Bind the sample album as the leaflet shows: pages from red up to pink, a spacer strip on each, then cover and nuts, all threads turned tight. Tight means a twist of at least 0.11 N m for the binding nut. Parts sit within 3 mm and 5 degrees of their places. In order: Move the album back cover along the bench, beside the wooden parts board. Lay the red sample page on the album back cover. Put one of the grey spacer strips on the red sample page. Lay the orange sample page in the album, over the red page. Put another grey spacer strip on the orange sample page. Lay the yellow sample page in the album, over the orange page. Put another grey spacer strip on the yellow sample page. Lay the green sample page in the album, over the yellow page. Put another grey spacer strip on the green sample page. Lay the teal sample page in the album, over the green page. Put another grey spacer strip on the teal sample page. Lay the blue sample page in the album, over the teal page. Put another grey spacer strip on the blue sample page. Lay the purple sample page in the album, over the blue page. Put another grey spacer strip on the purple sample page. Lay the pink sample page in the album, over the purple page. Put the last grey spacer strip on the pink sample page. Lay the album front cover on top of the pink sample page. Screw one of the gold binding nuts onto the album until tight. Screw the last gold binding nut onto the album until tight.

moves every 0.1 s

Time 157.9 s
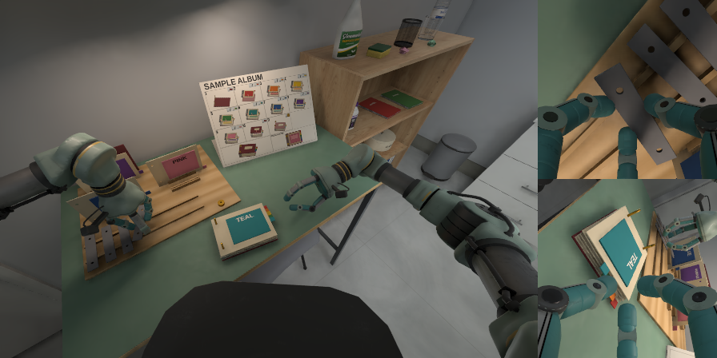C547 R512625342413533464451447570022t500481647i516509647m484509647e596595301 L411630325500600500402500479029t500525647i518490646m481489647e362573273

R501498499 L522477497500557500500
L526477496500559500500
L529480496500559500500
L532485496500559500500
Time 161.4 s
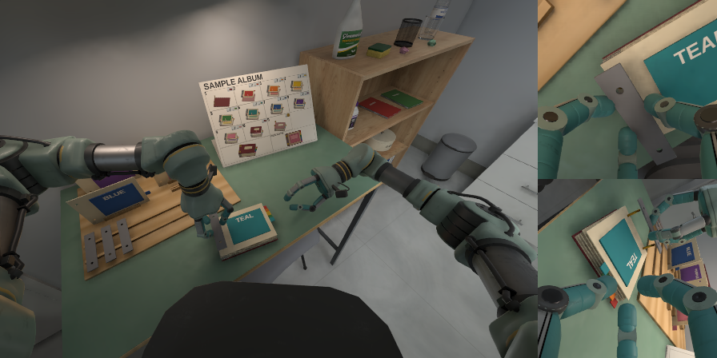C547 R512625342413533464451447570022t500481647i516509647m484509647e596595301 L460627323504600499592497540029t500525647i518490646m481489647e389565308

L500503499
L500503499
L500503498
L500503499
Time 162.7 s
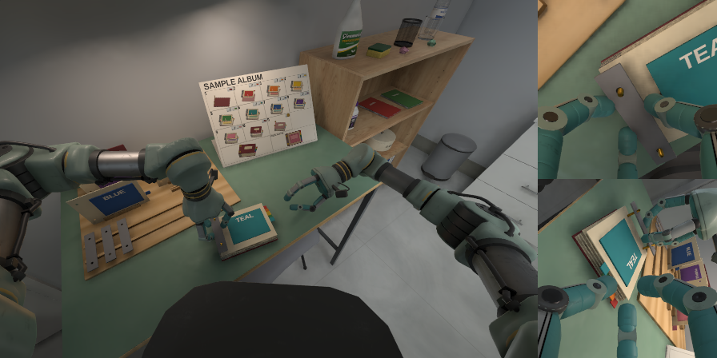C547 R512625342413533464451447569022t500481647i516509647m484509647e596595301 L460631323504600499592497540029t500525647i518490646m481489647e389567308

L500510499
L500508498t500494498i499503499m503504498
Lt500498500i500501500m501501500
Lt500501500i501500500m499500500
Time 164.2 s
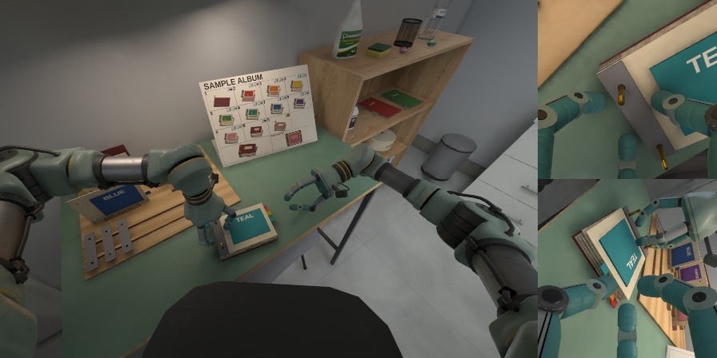C547 R512625342413533464451447569022t500481647i516509647m484509647e596595301 L460634323504600499592497540045t500532646i526485646m474485647e389569308

L499485500500499500500t500498501i497502501m504502500
L493475501500495500500t500489500i491505500m509505499
L484469502500489500500t500487500i491505500m505503500
L471465505500481500500t500492500i495503500m505503500
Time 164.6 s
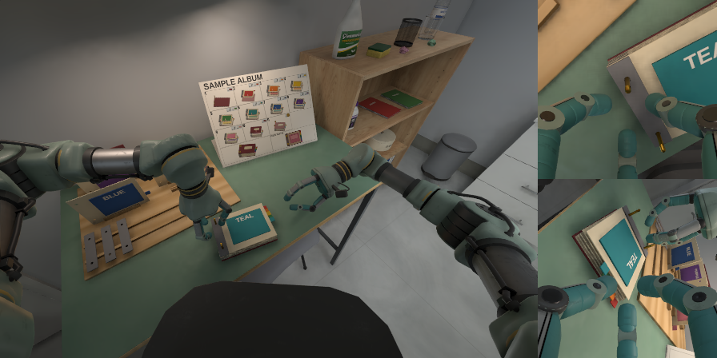C547 R512625342413533464451447570022t500481647i516509647m484509647e596595301 L457628323504600499590497544030t500524647i519489647m480488646e387565306

L460466508501473500500t500495500i497502500m503502500
L451470510501466501500t500497498i495503498m505503498
L446474511501462501500t500498500i499501500m502501500
L443476512501459501500
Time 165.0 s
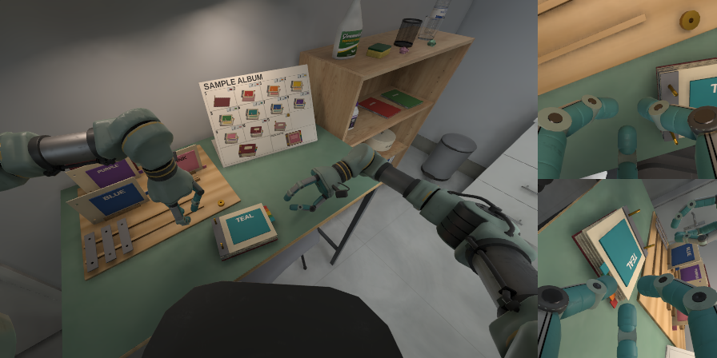C547 R512625342413533464451447569022t500481647i516509647m484509647e596595301 L442617327503600502567497574021t500519646i515491646m484491646e376560296

L442477513501459500500
L443476512501459501500
L443476512501459501500
L444477512501459501500
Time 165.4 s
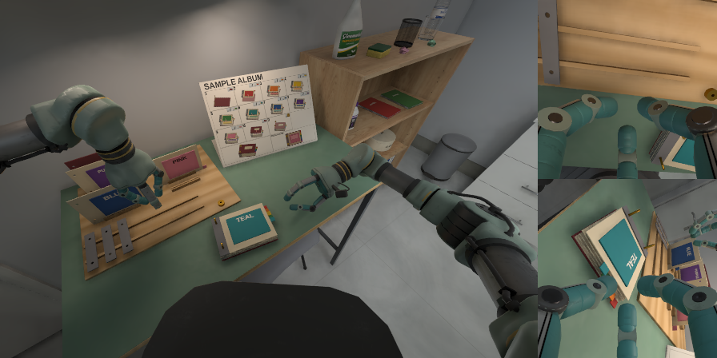C547 R512625342413533464451447570022t500481647i516509647m484509647e596595301 L421609332502600504523496597022t500519647i516491647m483490647e367557284

L443480513502460501500
L444484512501461501500
L444487512501461501500
L449491511501464501500
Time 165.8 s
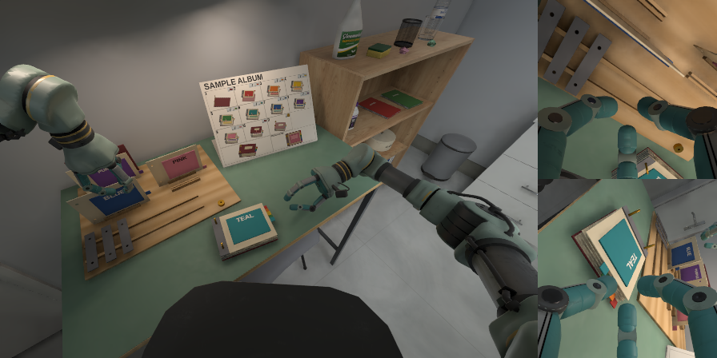C547 R512625342413533464451447569022t500481647i516509647m484509647e596595301 L401603336499600505474495597022t500519647i516491647m483490647e362555276

L455495510501468501500
L467497507501477501500
L478498504501484501500
L489498501501492501500
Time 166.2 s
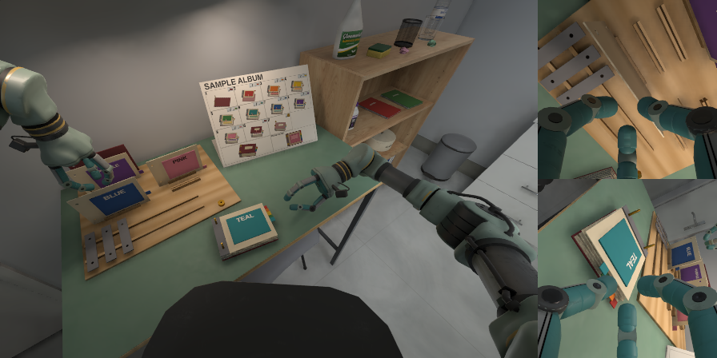C547 R513625342413533464451447569022t500481647i516509647m484509647e597595301 L387602339497600505445494583022t500519647i516491647m483490647e361555272

hold
hold
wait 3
L502498499
L503498499
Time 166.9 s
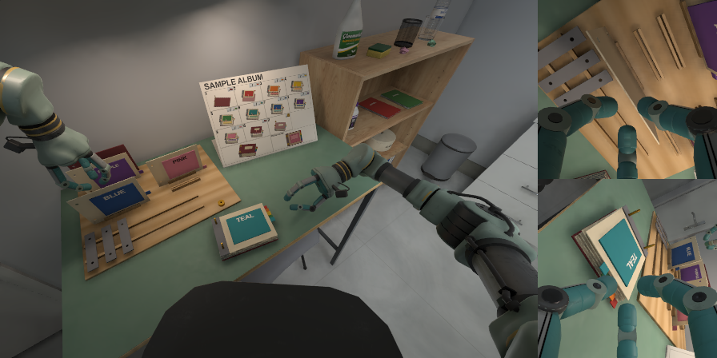C547 R513625342413533464451447570022t500481647i516509647m484509647e597595301 L386602340496600506443493582022t500519647i516491647m483490647e360555272

hold
L502498499
hold
hold
L501501499
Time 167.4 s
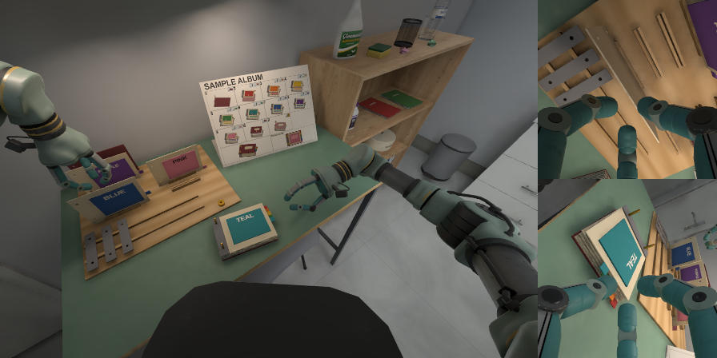C547 R513625342413533464451447570022t500481647i516509647m484509647e596595301 L386602340496600506443493582022t500519647i516491647m483490647e361555272

L501504499
L501510499
L500514500
L500518500e500504503
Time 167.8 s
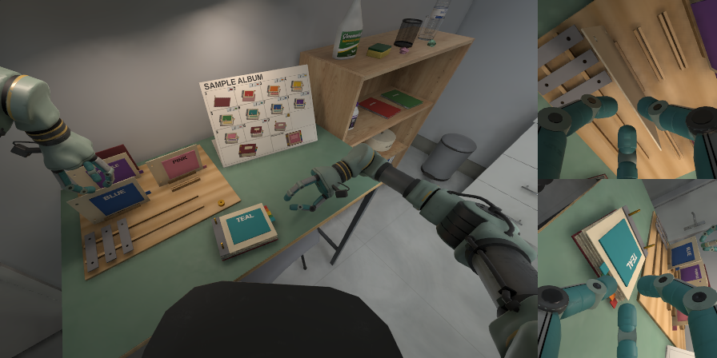C547 R512625342413533464451447569022t500481647i516509647m484509647e596595301 L386606340496600506443493582022t500519647i516491647m483490647e361556272

L500518500
L500515499
L500510499500500500500t500495500i496502500m504502500
R501499498 L501504499m504503500
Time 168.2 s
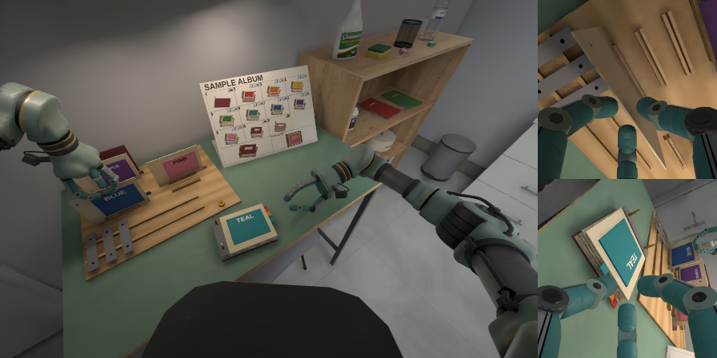C547 R513625342413533464451447569022t500481647i516509647m484509647e596595301 L386612340496600505443493582021t500518647i516491647m484490647e360558272

Lt500494500i495502500m505503500
Lt500494500i495503500m505503500
Lt500494500i495503500m505503500
Lt500494500i495503500m505503500
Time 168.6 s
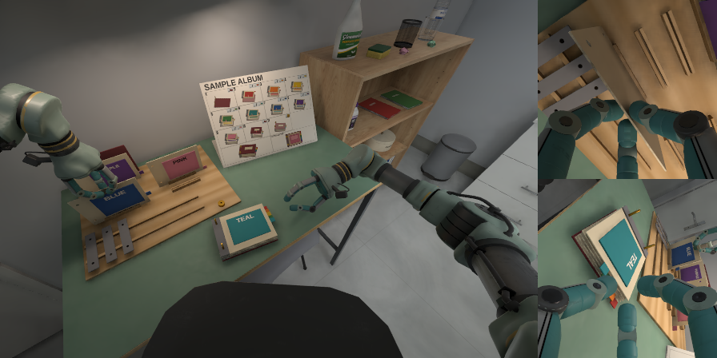C547 R513625342413533464451447569022t500481647i516509647m484509647e596595301 L386613340496600505443493582006t500510647i510494647m490494647e360558272

Lt500499500i495503500m505503500
Lt500500499i499501499m506503499
L501499499t500494497i495503497m505503497
Lt500487494i489507493m510507493
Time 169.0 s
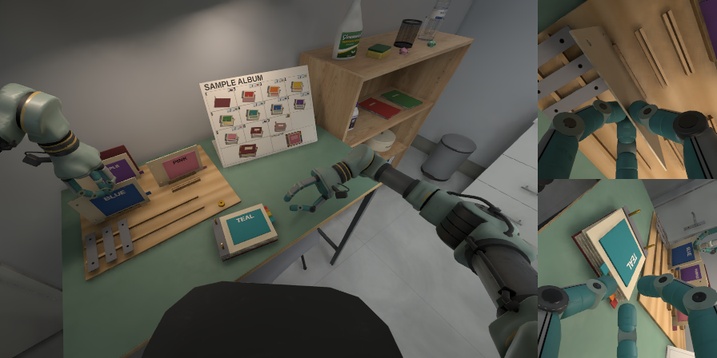C547 R513625342413533464451447570022t500481647i516509647m484509647e596595301 L386613340496600505443493582002t500510647i508495647m494495647e360558272

Lt500481491i482511488m516511488
Lt500482490i481513486m518513486
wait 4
R501498498501500500500
R500497498503499501500 L501495498
R498496498505499503500 L501491498
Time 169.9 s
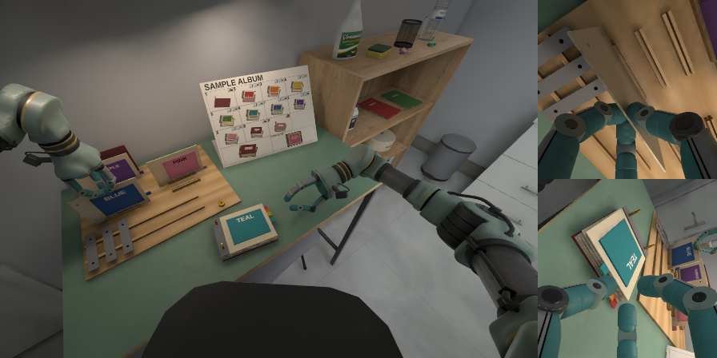C547 R513625342413533464451447569022t500481647i516509647m484509647e597595301 L386613340496600505443494582000t500508647i506495646m494495646e361558272

R495493498509498507500 L502481497501500501500
R493490498514497510500e495510498 L504471495502500502500i483514487m516514487
R491487498518496514500 L506458492505500503500
R489486497522495516500 L509448489507500505500
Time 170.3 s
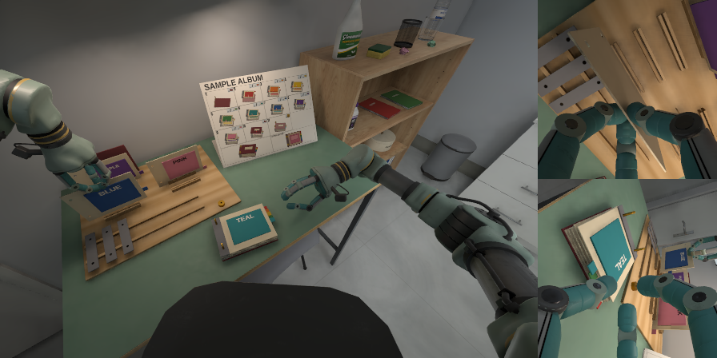C547 R511623342411530465454435561022t500481647i516509647m484509647e596598300 L387606339495600507443492582000t500508647i506495646m494495646e360556271

R487484497523495517500 L515441485509500506500
R487484497524495518500 L523442483509500507500
R488484498524495518500 L535452483506501504500
R488484498525495518500 L547466486501502502500
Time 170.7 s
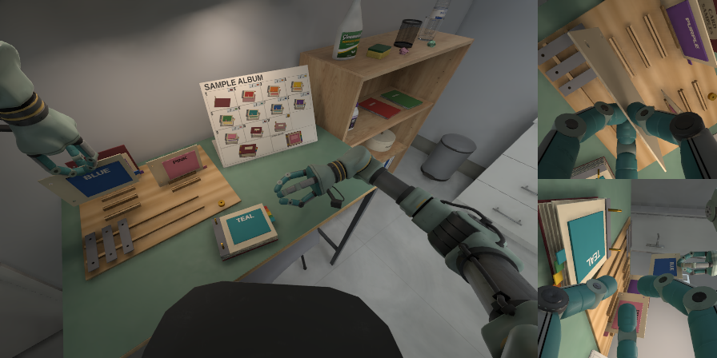C547 R505617341408519467469411533022t500481647i516509647m484509647e594602299 L394585335487598518444478580000t500508647i506496646m494496646e360549271

R488484498525495518500 L560483491495504498500
R487484499524495518500 L568495495491504496500
R487485499524495518500 L573505498488505494500i482512486m518512486
R487484498523495517500 L574509498487506493500
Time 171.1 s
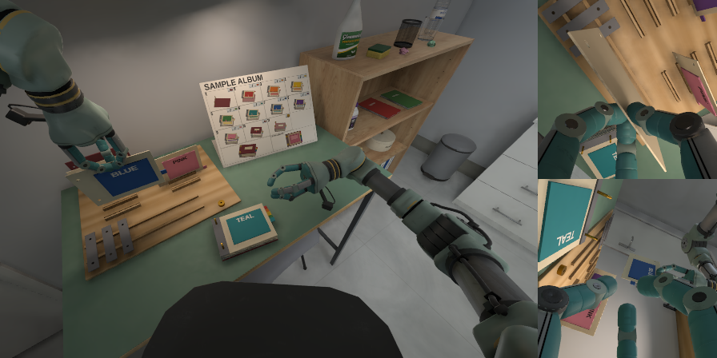C547 R501612341407510465487401507022t500481647i516509647m484509647e589604300 L412581333490599513447484583000t500508647i506496646m494496646e368545285

R489485497522496516500 L574512497486506492500
R490486497519496514500 L574513497485506491500
R493490498514497510500 L574513497485506491500
R495492498509498507500 L573513498486506491500
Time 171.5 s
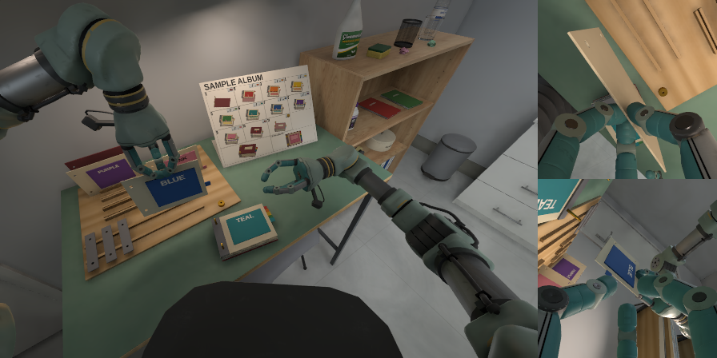C547 R497607340408502462506402482022t500481647i516509647m484509647e585606301 L438586332500600496453504588000t500508647i506495646m494495646e383549303

L567512497487506492500
L559511497489505493500
L544508498492504495500
L529505498495502497500
